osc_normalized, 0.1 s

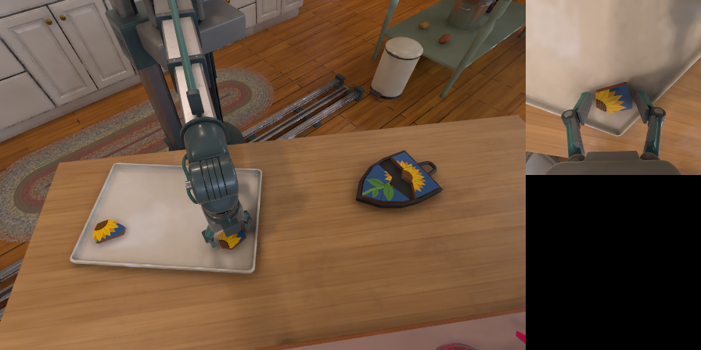R 758 -290 24, 0 0 -100, 17 99 0, 71. Camera 1006 -381 627, -45 35 -82, 62 78 -1

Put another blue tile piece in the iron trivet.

[0.000, 0.000, 0.000, 0.000, 0.000, 0.000, 0.35]
